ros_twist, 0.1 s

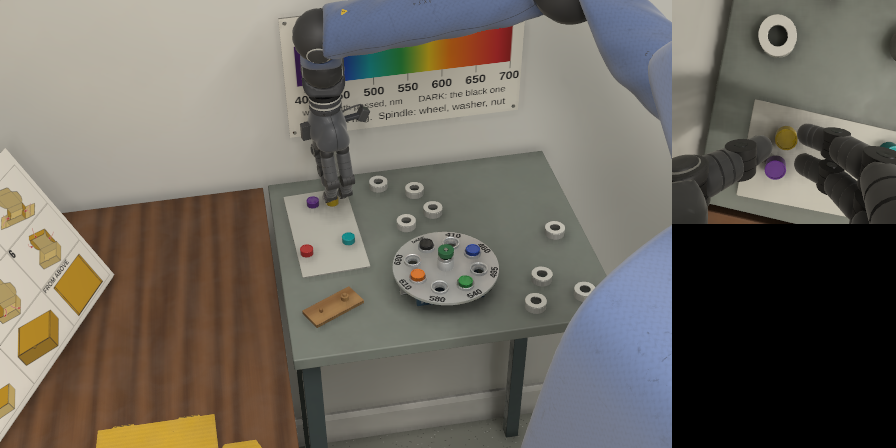R 945 17 47, 0 0 -100, -99 14 0, 21, tips 0 -23 176, 15 22 178, -15 21 178. Camera -438 681 1226, 69 -33 -64, -47 -88 -5

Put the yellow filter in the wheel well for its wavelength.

twist: {linear: {x: 0.004, y: -0.001, z: -0.054}, angular: {x: 0.00, y: 0.00, z: 0.00}}
gripper: {position: 0.021}
thumb: {thumb_x: 0.000, thumb_y: 0.000, thumb_z: 0.000}
index: {index_x: 0.000, index_y: 0.000, index_z: 0.000}
middle: {middle_x: 0.000, middle_y: 0.000, middle_z: 0.000}
